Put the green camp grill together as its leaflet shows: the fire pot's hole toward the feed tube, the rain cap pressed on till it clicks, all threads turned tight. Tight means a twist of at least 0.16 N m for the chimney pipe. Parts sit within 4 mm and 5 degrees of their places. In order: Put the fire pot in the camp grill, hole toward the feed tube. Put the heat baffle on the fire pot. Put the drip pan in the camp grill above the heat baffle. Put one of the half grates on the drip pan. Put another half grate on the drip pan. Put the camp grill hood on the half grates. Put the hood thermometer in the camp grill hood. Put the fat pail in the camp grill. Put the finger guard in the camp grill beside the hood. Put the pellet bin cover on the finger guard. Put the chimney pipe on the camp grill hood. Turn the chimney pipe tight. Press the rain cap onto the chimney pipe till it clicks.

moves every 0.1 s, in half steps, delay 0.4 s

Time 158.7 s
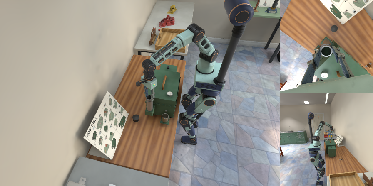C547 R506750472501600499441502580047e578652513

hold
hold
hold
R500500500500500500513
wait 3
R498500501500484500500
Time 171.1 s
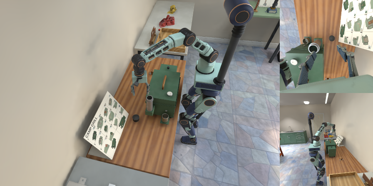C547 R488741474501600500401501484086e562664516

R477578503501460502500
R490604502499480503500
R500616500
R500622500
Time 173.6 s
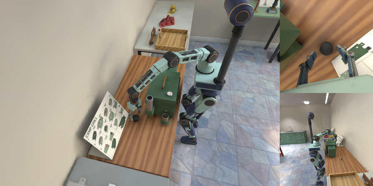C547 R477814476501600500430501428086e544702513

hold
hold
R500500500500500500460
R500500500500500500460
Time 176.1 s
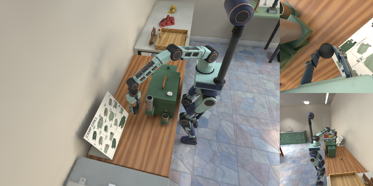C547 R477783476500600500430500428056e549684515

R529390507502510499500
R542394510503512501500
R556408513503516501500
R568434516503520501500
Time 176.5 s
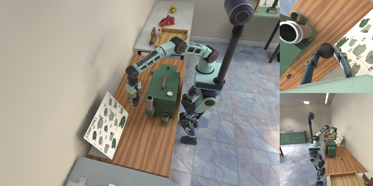C547 R480758477500600500427500431056e555671518

R571460517503522501500
R558492514502518499500
R536516508502514499500
R517520503
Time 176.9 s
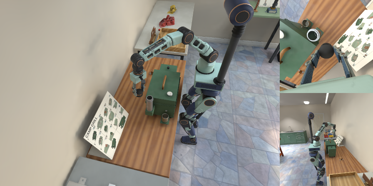C547 R491738480498600502420499440056e568656522

hold
hold
hold
hold
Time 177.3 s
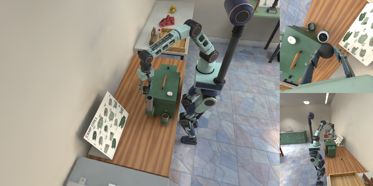C547 R500739482498600503414500449056e575649523

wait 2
R508504488
R517508473
R521510462
R522512462498500501500
R519514468
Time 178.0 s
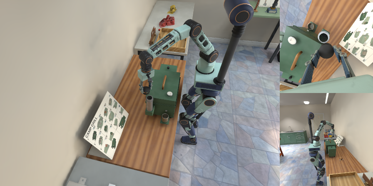C547 R500739482498600503414500449056e575649523

R514512476
R508508488
hold
hold
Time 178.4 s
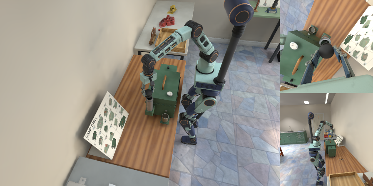C547 R505742474498600503414500449056e576650520

hold
hold
R500502500
R500504500
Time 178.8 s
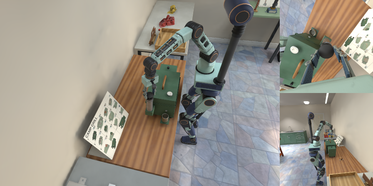C547 R506743472498600502414500449056e576650519

R500508500
R500508500
R500508500
R500508500
R500510500
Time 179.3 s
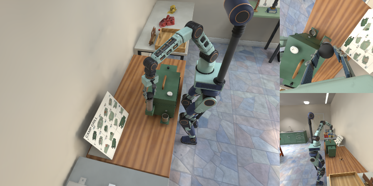C547 R506744472498600502414500449056e576650519

R500508500
R500508500
R500508500
R500508500
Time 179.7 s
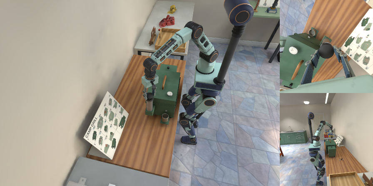C547 R506746472498600502414500449056e576651519

hold
R500500500
hold
hold
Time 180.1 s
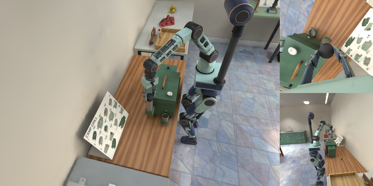C547 R506747472498600502414499449056e575651519

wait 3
R500504500
R500506500
R500508500
R500510500
R500512500
R500514500
hold
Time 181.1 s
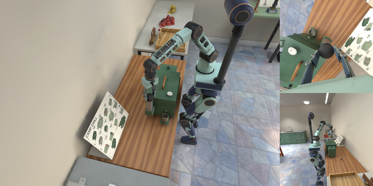C547 R506747472498600502414499449056e575651519

hold
hold
R499508498
R499504498
R499500498
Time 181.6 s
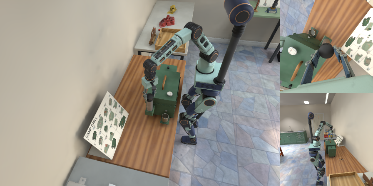C547 R506748472499600502414500449056e575651518

R499496498
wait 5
R499496498499500503518
R499498498
hold
hold
hold
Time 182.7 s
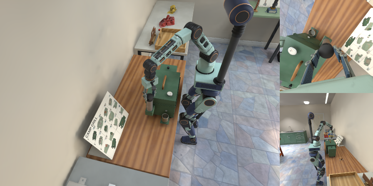C547 R506747472498600503414500449057e575651519

hold
hold
hold
R501480502
R503460501
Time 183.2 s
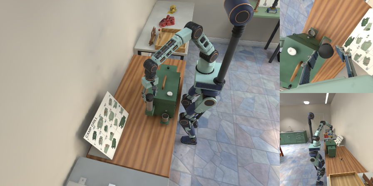C547 R506747472497600502414499449075e576651519

R507442497
R517438495
R533442490
R545450487
R543458488
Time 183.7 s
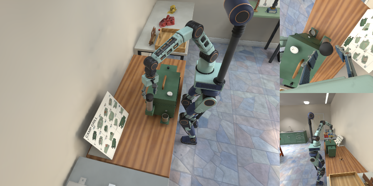C547 R507740472497600502414499449075e578649520

R530470493
R515484495501500497500
hold
hold
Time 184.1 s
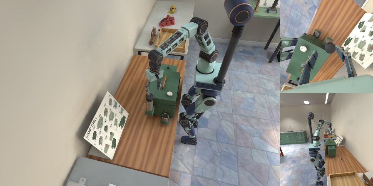C547 R515728469497600502414498449075e585644522

hold
hold
hold
hold
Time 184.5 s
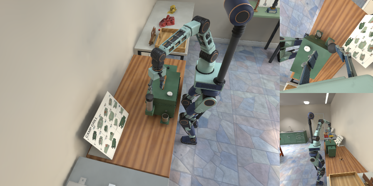C547 R517726469498600503414500449075e586643522

hold
hold
hold
hold
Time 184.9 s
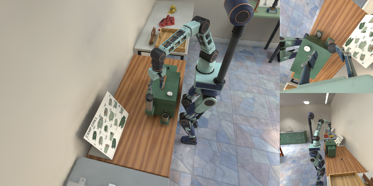C547 R517726469498600503414500449075e585644522

hold
hold
hold
hold
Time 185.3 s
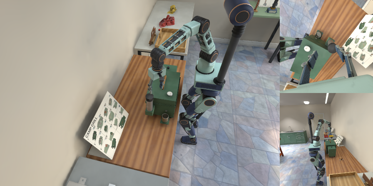C547 R517726469498600503414500449075e585644522

done
